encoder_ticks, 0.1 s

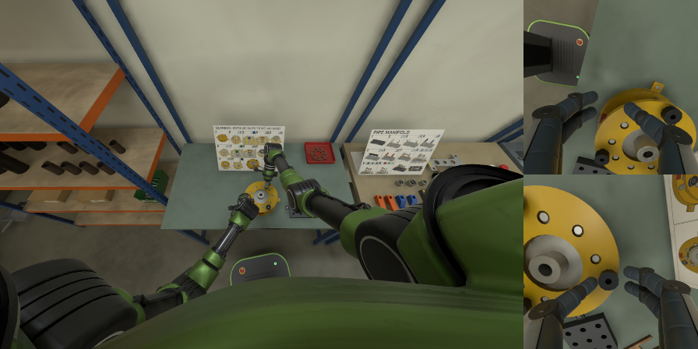R joints -6 30 43 20 -107 29, 554 -136 910, 2 1 -100, 91 -41 1, 34, tips 0 -26 145, 12 25 146, -12 25 146. L joints -41 -7 93 -32 -60 -125, 406 8 919, 0 0 -100, 100 8 0, 34, tips 0 26 145, 12 -25 147, -12 -26 146. Torso joints 839. Base. Head -11 60. Camera 100 -13 1828, 49 -9 -87, -19 -98 0
1981,2388,2533,2272,836,2384,34,0,-26,145,12,25,146,-12,25,146,1582,1973,3101,1681,1370,628,34,0,26,145,12,-25,147,-12,-26,146,839,0,0,2048,1927,2732

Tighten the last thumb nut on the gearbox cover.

1922,2428,2464,2008,801,1990,35,0,-26,145,12,24,146,-12,25,147,1582,1973,3102,1681,1369,629,34,0,26,145,12,-25,147,-12,-25,146,839,0,0,2048,1927,2732
